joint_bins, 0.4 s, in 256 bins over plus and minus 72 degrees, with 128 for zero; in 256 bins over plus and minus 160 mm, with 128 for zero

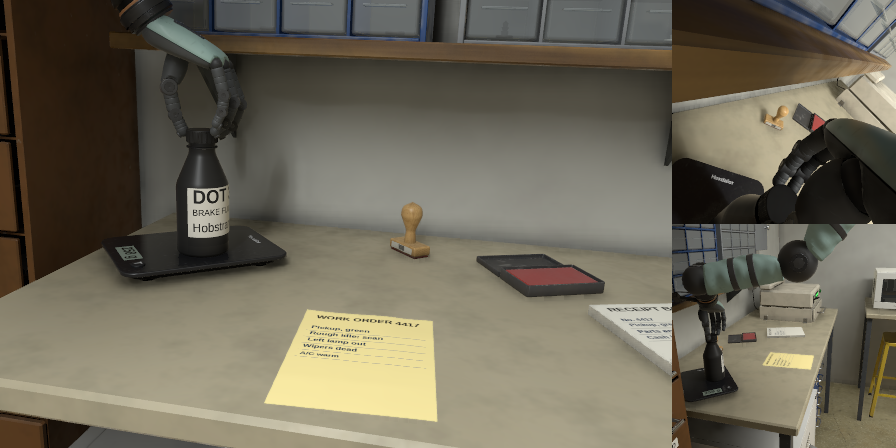R joints -50 33 56 82 -53 2, 477 282 1084, 0 0 -100, 84 -54 0, 31, tips 15 24 124, 22 69 125, 5 72 125, -12 65 121, -32 66 109. Torso joints 584. Base. Camera 45 -416 1170, 68 69 -25, 72 -69 4

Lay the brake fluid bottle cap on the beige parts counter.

127 126 131 130 128 126 41 128 134 125 128 123 126 128 124 127 128 126 128 128 126 128 128 128 128 128
